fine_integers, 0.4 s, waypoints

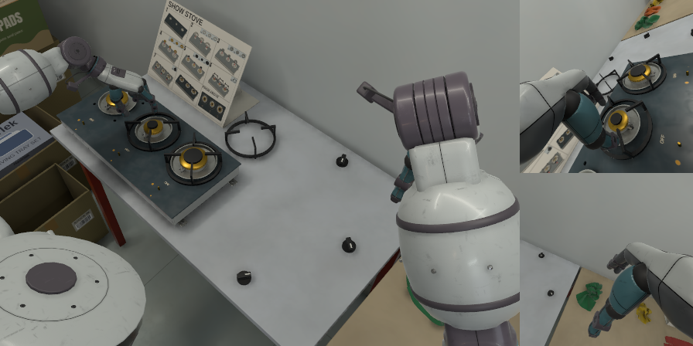R 716 -171 583, 0 0 -100, 100 0 0, 119, tips 21 -14 152, 30 130 154, 6 130 155. L 577 681 170, 13 -10 -99, -79 60 -16, 46, tips 21 -11 153, 21 -102 155, 9 -54 87. Base. Camera 188 -366 1183, 40 48 -78, 77 -63 1
71584,-17121,58288,-22205,-22209,-58,11900,2130,-1362,15190,2993,12961,15360,575,13027,15451,57660,68093,16998,-13638,27419,-2192,4619,2136,-1135,15330,2105,-10229,15493,868,-5360,8700,0,0,0

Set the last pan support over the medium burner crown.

71747,-17137,58204,-22197,-22201,-54,11900,2125,-1353,15192,2996,12954,15362,572,13022,15453,70971,58407,18026,-14954,26625,-2144,4685,2094,-1169,15329,2136,-10393,15492,867,-5437,9269,-14,7,1
